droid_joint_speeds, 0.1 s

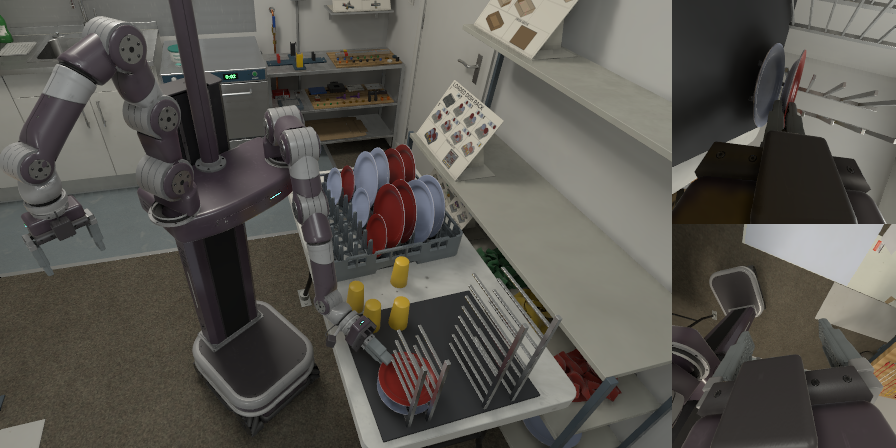R joints 75 -4 6 126 0 51 -75, 127 -447 439, 0 -1 -100, 0 -100 1, 94. L joints -25 84 54 16 31 -53 76, 628 28 78, 97 1 -25, 25 0 97, 7. Torso joints 804. Base. Camera 955 -538 1083, -52 56 -65, 72 70 3

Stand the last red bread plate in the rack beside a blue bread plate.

[0.00, 0.00, 0.00, 0.00, 0.00, 0.00, 0.00, 0.00, 0.00, 0.00, 0.00, 0.00, 0.00, 0.00, 0.00, 1.00, 0.000, 0.000, 0.000, 0.00]
